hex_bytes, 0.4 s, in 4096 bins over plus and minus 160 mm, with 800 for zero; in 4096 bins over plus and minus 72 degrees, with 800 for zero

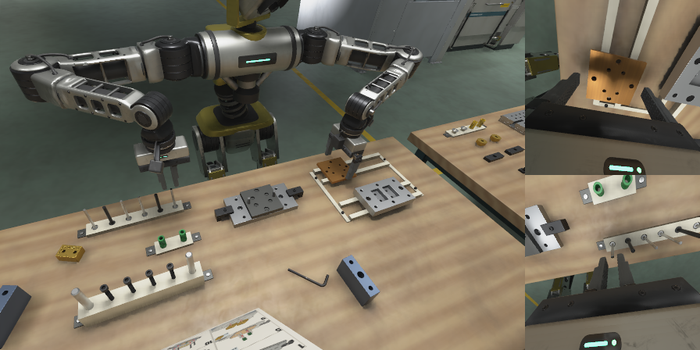R -196 517 480, 0 100 0, -92 0 -40, 18. L 294 577 661, 0 100 0, 39 0 -92, 110. Base. Camera 627, 5 70 71, 100 -8 0

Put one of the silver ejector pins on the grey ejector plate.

7FB7F38B97F3807800D5A800800800800800800002800800800
